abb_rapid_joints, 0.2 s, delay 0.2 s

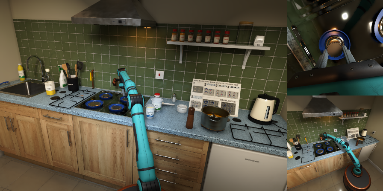R joints -53 35 49 -8 102 -49, 627 700 61, 3 -17 -99, -98 -18 0, 46. Base. Camera -705 -473 720, 76 54 -36, 59 -81 3
MoveAbsJ [-52.9,35.1,49.4,-7.5,101.8,-48.7], vmax, fine, tool0;
g_MoveTo 46.5;
Set_base [0.0,0.0,0.0];

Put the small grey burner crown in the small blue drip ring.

MoveAbsJ [-52.8,35.0,51.1,-7.6,100.2,-48.3], vmax, fine, tool0;
g_MoveTo 36.5;
Set_base [0.1,-0.2,0.0];
